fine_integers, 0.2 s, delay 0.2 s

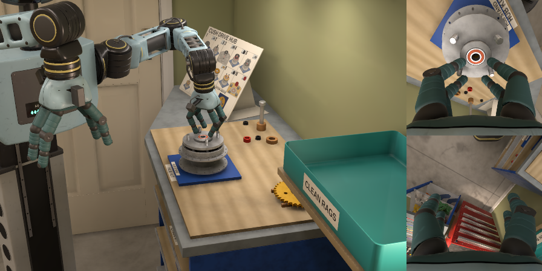R 562 -190 371, 0 0 -100, 0 100 0, 112, tips 19 -66 131, 19 66 131, -19 66 131, -19 -66 131. L 291 408 140, -4 14 -99, -96 -27 1, 35, tips 19 29 132, 19 -22 131, -19 -20 131, -19 22 131. Base. Camera 1361 -612 785, -66 62 -41, 68 73 0
56218,-19036,37079,1,-31380,39,11170,1858,-6586,13115,1857,6571,13121,-1857,6571,13121,-1857,-6571,13121,29074,40838,13981,-24287,18469,1837,3489,1902,2941,13184,1857,-2168,13056,-1857,-2030,13064,-1857,2200,13122,0,0,0

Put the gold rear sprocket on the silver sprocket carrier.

55997,-19144,37191,1,-31386,19,11170,1858,-6583,13116,1857,6567,13122,-1857,6567,13122,-1857,-6567,13122,28866,40694,14828,-24220,18422,1874,3102,1878,2439,13142,1857,-2319,13112,-1857,-2346,13120,-1857,2290,13134,-21,-2,5
